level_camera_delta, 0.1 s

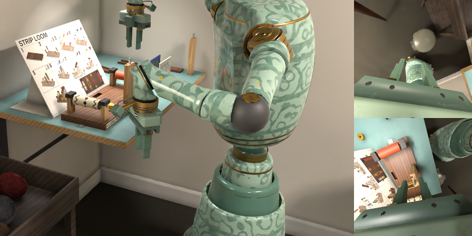R -126 493 1766, -1 100 0, 87 1 -50, 29. L -49 618 1171, 0 100 0, -40 -1 91, 43. Base. Camera 741, 3 40 91, 100 -7 0

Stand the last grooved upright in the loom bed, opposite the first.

R523496543501533499503 L500499501500500500500 B500500500
